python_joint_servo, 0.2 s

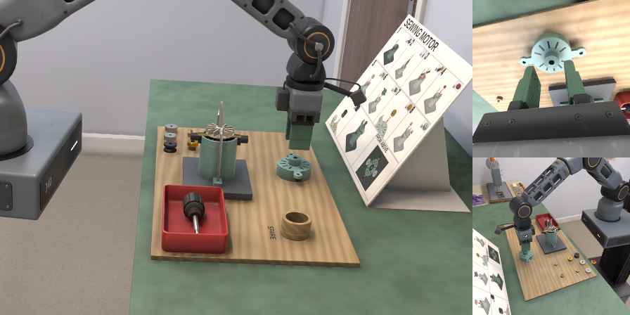R joints -17 48 76 0 56 10, 590 165 883, 0 0 -100, 12 -99 0, 36. Torso joints 482. Base. Camera 505 -1205 1409, -2 92 -39, 99 5 8
arm.servo_j([-0.300, 0.838, 1.326, 0.005, 0.979, 0.174])
arm.gripper.move(0.036)
torso.move(0.482)
base.move(0.000, 0.000, 0.000)

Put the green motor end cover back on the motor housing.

arm.servo_j([-0.300, 0.872, 1.329, 0.005, 0.942, 0.175])
